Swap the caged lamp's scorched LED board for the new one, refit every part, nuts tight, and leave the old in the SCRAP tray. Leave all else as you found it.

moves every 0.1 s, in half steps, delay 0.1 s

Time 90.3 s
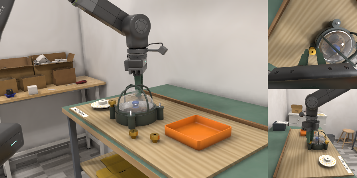C514 R501556458500600500504500400023e432438441

R498498498500382498500
R498498498500384500500
R498498498500384500500
R498498498500382500500
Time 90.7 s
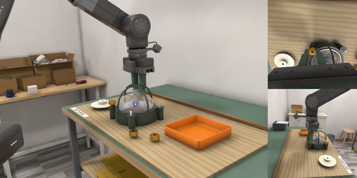C514 R501556458500600500573500432023e432438441

R498498498500382500500
R498498498500384500500
R498498498500392500510
R498498498500432500508
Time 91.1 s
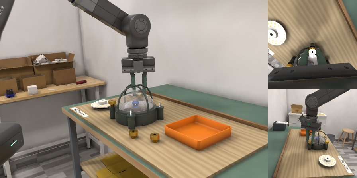C514 R501555458500600500599500513023e432438441

R498498498500476500500
hold
hold
hold
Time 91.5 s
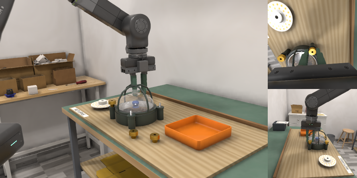C514 R501555458500600500591500542023e432438441

hold
hold
hold
hold
R498490500500548498500
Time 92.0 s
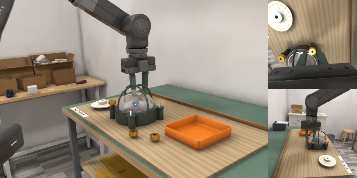C514 R501555458500600500591500542031e432438441

R498484500500598498500
R498484498500616500500
R498488498500616500500
R498492498500616500500
